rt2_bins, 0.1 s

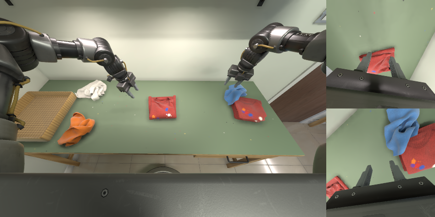R 644 -423 958, 14 -3 -99, -35 -94 -2, 50. L 599 180 927, 9 -25 -97, 93 -33 17, 50. Base. Head 0 54. Camera 123 0 1423, 58 0 -81, 0 -100 0

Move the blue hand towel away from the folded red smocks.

0 127 126 123 126 128 115 115 128 128 128 128 128 128 138 128 128 128 128 128
